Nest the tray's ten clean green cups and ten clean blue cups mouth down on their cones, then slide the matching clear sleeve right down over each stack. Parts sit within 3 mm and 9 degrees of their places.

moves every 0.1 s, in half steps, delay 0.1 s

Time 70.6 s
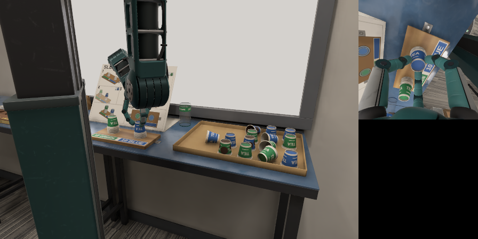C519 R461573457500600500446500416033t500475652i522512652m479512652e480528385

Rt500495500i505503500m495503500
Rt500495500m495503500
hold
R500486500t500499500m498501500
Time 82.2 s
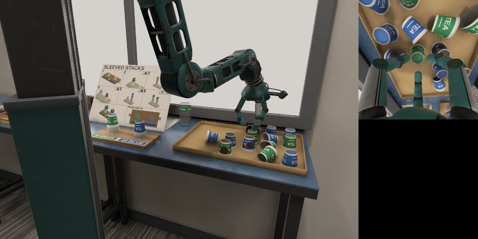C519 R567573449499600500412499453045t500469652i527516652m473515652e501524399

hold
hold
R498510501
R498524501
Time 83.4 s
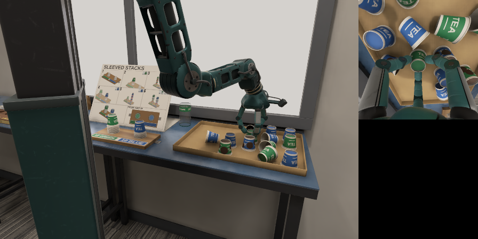C519 R567580448500600500412500453034t500475653i522513653m478513652e500524399

R467446506500494500500t500504497i493496496m507496496
R436440511500492500500
R413450514498488501500
R397468515498484501500i494497498m505497498
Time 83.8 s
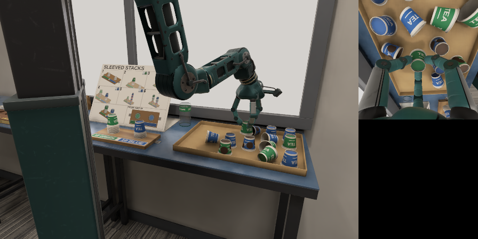C519 R560570450501600501413501450032t500476652i521512652m479512652e496525397

R391482516499482503500
R389488517501482502500
R390488519501482502500
R389490520499480503500
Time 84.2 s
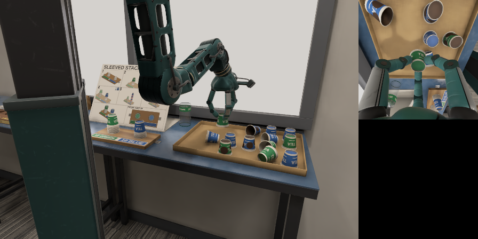C519 R537564453501600500420501439031t500476652i520512652m480512652e487527391

R389490520499478503500
R389490517498478501500
R389488517500478500500
R389490520501476502500
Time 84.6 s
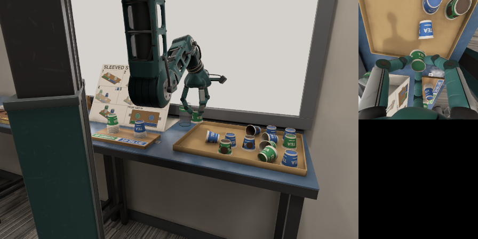C519 R513562457501600500431500428031t500476652i520512652m480512652e482528386

R389490520499476503500
R390490519499476503500
R389488520501476502500
R389488520501476502500
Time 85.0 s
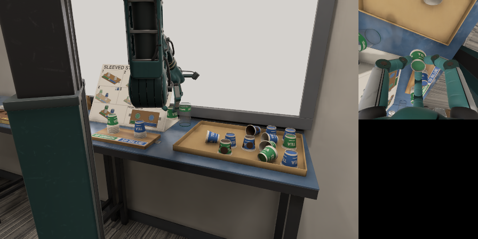C519 R489559461501600500445501417030t500476652i520512652m480512651e481528386

R389490520499476503500
R389490520499478503500
R389488520499478503500
R390488519499480503500
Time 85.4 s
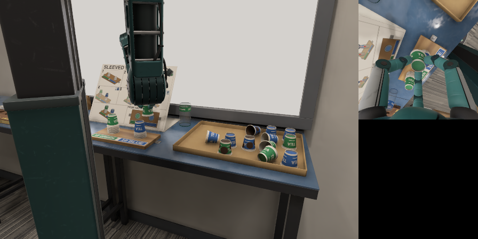C519 R465557465501600500460501408030t500476652i520511652m480512651e478527392

R390490519499480503500
R390492519501482502500
R404500514501486502500
R429508510501490502500
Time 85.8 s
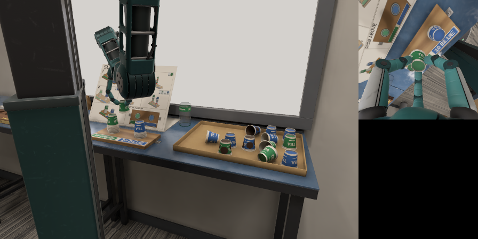C519 R441555469501600500474500403030t500476652i520511652m480512651e469525402

R459510508501492502500
R486504503
R500502500498500501500
R502500499i496496498m503497498
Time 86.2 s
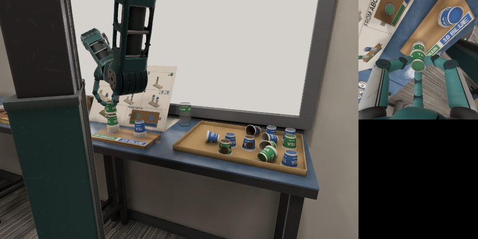C519 R431556471500600501480501402030t500476652i520511652m480512651e465523405

Ri496496498m503497498
Ri496496498m503497499
R502512499i496496498m503497499
R502530499i496496498m503496499
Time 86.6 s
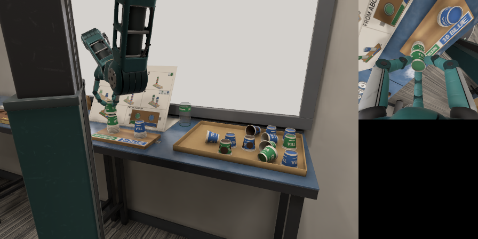C519 R431556470500600500479500402030t500476652i520511652m480511651e465523405

R502542499i496496498m503496498
R500544500i496496498m503496498
R498538501i496496498m503496498
R497526499t500504499i496496498m503497499
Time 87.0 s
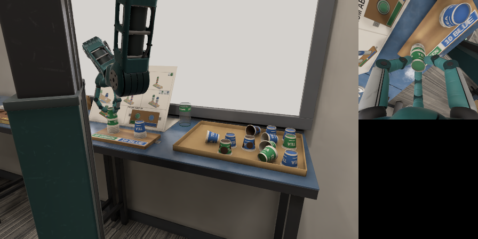C519 R431564470500600500479500402030t500476652i520511652m480511651e466524403

R499516498t500502499i498498499m502498499
R502512499t500499500i499500500m501500500
Ri501500500m500500499
R500502500t500498500i501501500m499500500
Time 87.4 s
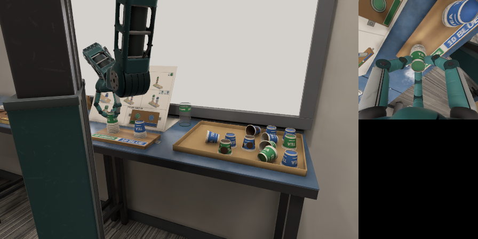C519 R431568470500600500479500402032t500475652i521512652m479512652e467524402

Rt500498500i502501500m499501500
Rt500497500i502501500m497501500
Ri503502500m497502500
Rt500498500i504502500m497502500
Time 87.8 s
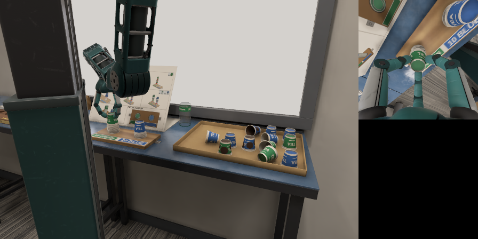C519 R431568470500600500479500402037t500473652i523513652m478513652e467524402

R500494500t500498500
R500474500t500498501m498501501
R507456501500502500500m498501501
R537456497500508500500
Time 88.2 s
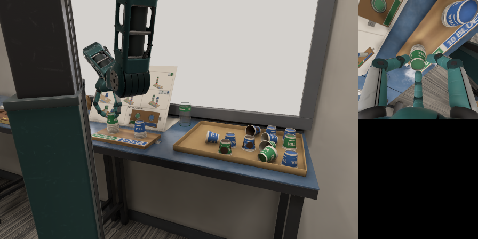C519 R431566470500600500479500402043t500470652i526515652m475515652e466524403

R569466493500516500500t500499500
R593484492500524500500
R606500492500528500500
R611508492499530498500
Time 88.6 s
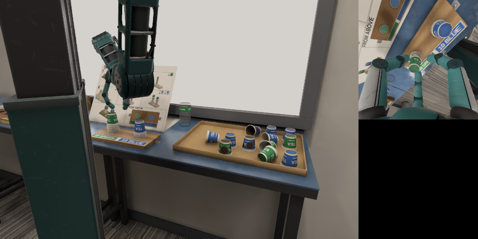C519 R444559469500600500468500405045t500469653i527515652m473515652e471525400

R608510491499530498500
R608510491499532498500
R610510490499532498500
R611510492501532497500
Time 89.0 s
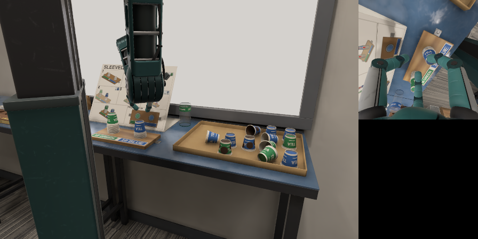C519 R468561467499600500447499415046t500468652i527515652m473515652e478527394

R609510493501532497500
R611510492499534498500
R611510492499532498500
R611510492501532497500
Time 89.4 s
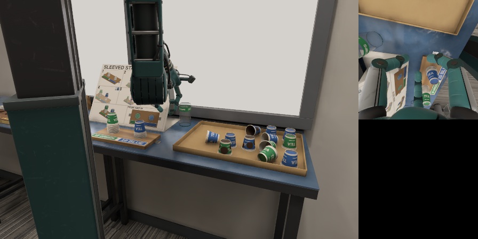C519 R492563465499600500428499431046t500468652i527515652m473515652e481527391

R611510492501532497500
R609510493501532497500
R609510493499532498500
R612510494499530498500
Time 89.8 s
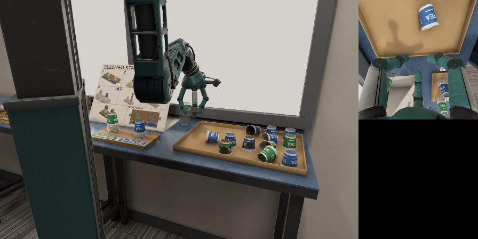C519 R516565463499600500413499450046t500468652i527515652m473515652e484527394

R612510494501528497500
R612510494501528497500
R611510492499528498500
R611508492499526498500
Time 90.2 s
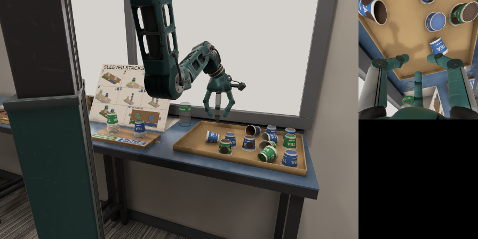C519 R540567462499600500405499470046t500468652i527515652m473515652e491525401

R612508494501526497500
R612508494501526497500
R612510494501524497500
R610510494501522497500
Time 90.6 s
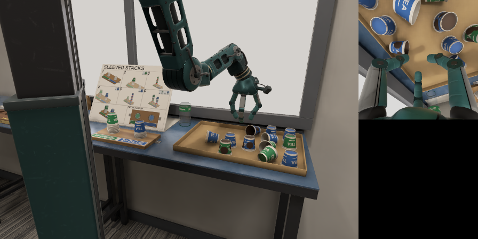C519 R564570460499600500401499490046t500468652i527515652m473515652e504521409

R603510494499520498500
R581510496499516498500
R555508498501512497500
R527504500
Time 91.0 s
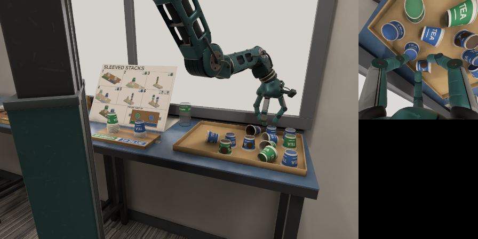C519 R585572458499600500400499505046t500468652i527515652m473515652e518512416

hold
hold
hold
hold
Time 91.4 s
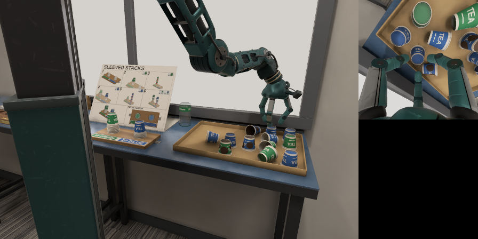C519 R589573458500600500400500507046t500468652i527515652m473515652e521510417

R501504502
R500516500
R497526499t500502500i499499500m501499500
R497528499t500504499i496498499m504497499
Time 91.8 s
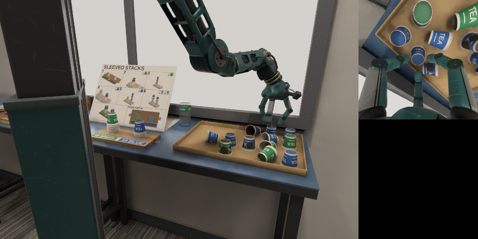C519 R589574458500600500400500507046t500468652i527515652m473515652e521510417

R498526501t500502500i499499500m502499500
R500516500t500505500i496498500m504498500
R502506499m503498501
R502502499t500505500i497498500m504498500
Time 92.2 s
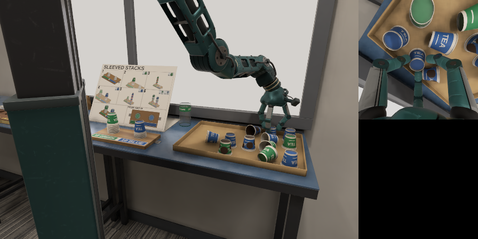C519 R588579458500600500400500507040t500472652i524514652m476514652e521510417

R500498500t500505500i496498500m504497500
R498478501t500501500i500500501m501499499
R491456500t500503499i496498499m505497498
R469436501500494500500t500505497i493496496m508495496
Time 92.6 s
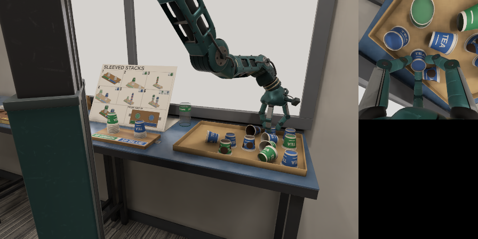C519 R588578458500600500400500507033t500476653i522513653m478513653e521510417

R444430500500490500500
R420446499498486501500t500506498i493496497
R402466499499482503500
R396482500499480503500
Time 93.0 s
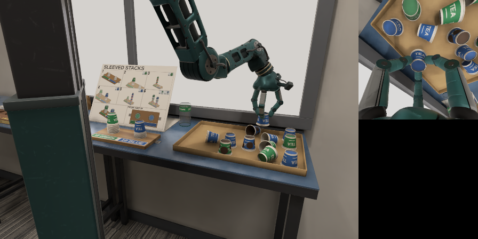C519 R578564458501600500400501501031t500476652i521512652m479512652e512516413

R394492499499478503500
R394496499499478503500
R392496500498476501500
R392494500500476500500
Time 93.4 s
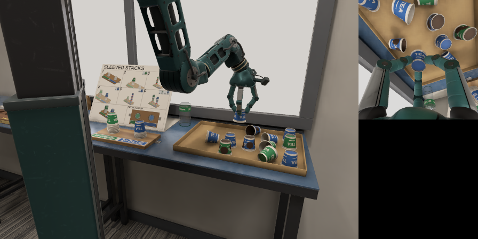C519 R555562458501600500401501485031t500477652i521512652m480512652e498523405

R392496500501476502500
R394496499499474503500
R394496501499472503500
R394494501499472503500
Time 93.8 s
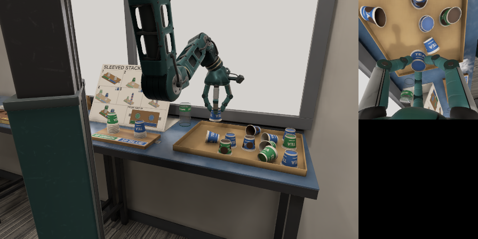C519 R532560458501600500406501467030t500477652i520512652m480512652e487526396

R394494501499472503500
R392496500499470503500
R392496500501470502500
R392494500501468502500
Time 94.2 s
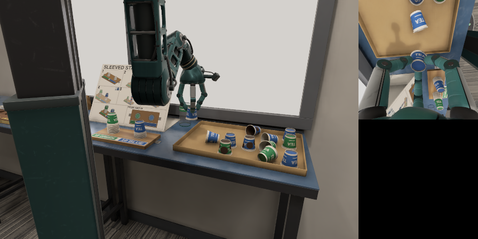C519 R508559458501600500415501447030t500477652i520512652m480511652e482527389

R394494501499468503500
R394496501499468503500i494496498m505497499
R393496502499468503500
R393498502499468503500
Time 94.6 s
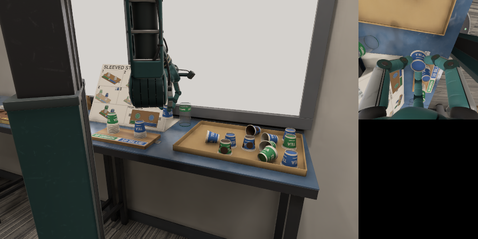C519 R485558458501600500430501429030t500477652i520512652m481511652e481528386

R399502501499468503500
R420508501501474502500
R442514501501482502500
R469512501t500505498i496496498m504497498
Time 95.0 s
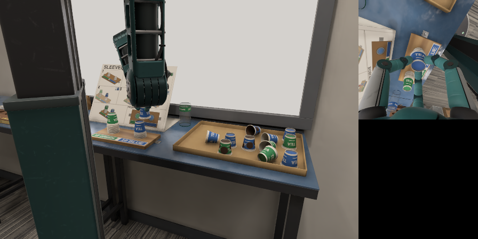C519 R465558458501600500447501415030t500477652i520512652m480511652e479527387

Rt500504499i497497499m503498499
Ri497497499
Ri497497499
R500502500t500504498i496497498
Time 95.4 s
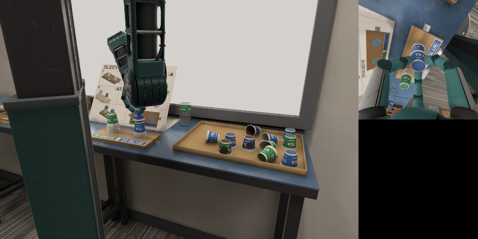C519 R461559458500600500450500413030t500477652i521512652m480511653e479527388

R500518500
R500536500i496496498
R500544500i496496498
R500542500i496496498
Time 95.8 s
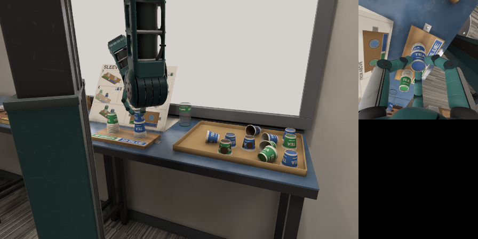C519 R461563458500600500450500413030t500477652i521512652m480511653e480527386

R500532500i497496498
R500522500t500503499i497497499m503498499
R500514500t500501500i499499500m501499500
R500508500t500499500i500500501m500500499
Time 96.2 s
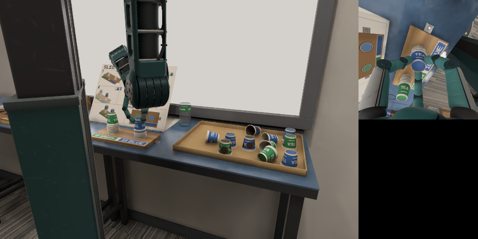C519 R461570458500600500450500413031t500477652i521512652m480512653e481528385

Rt500499500i501500500m499500500
Rt500498500i501501500m499501500
Rt500498500i502501499m498501500
Rt500494500i505503500m494503500
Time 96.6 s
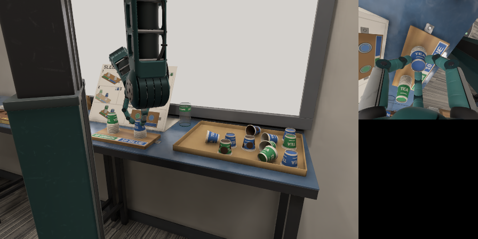C519 R461571458500600500450500413035t500474652i523513653m478513653e481528384

Rt500495500i505503500
Ri503502500
hold
R500482500
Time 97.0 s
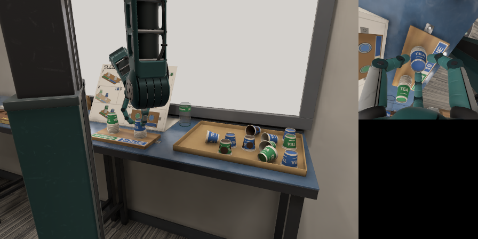C519 R461571458500600500450500413046t500469652i527516652m473516653e481528384

R502458499
R522452491500508500500
R550462479499516498500
R575480467499526498500
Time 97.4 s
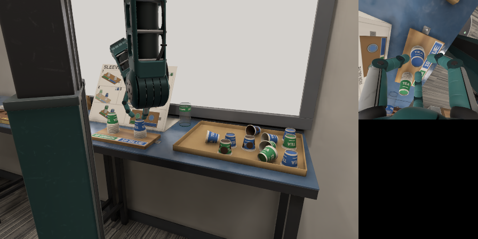C519 R464564456500600501447500415046t500469652i527516652m472516653e481528385

R590494460500532500500
R595504457500534500500
R593508458499536498500
R590508460499538498500
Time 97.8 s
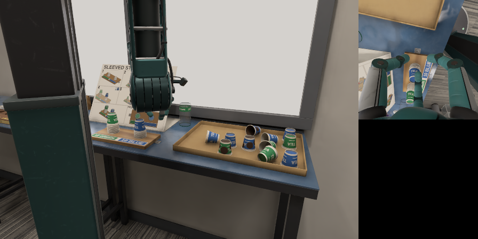C519 R483562448499600500428500430046t500469652i527516652m472516653e483527376

R586508462499536498500
R586508462499536498500
R586510462499536498500
R585508464501536497500
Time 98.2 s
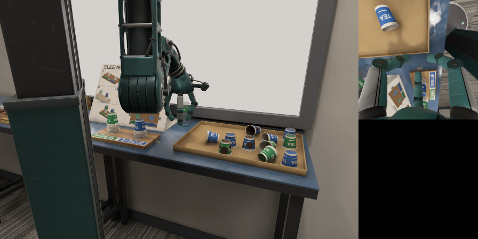C519 R502564439499600500412499452046t500469652i527516652m472516653e480526369

R584508463499536498500
R586510462499536498500
R591510462499538498500
R592508461499538498500
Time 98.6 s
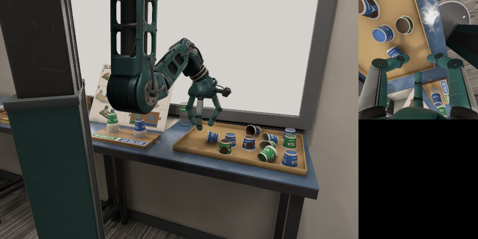C519 R521566431499600500402499478046t500469652i527516652m472516653e475526370

R594508460499536498500
R598510458498534496500
R600510459498534496500
R599508460499534498500
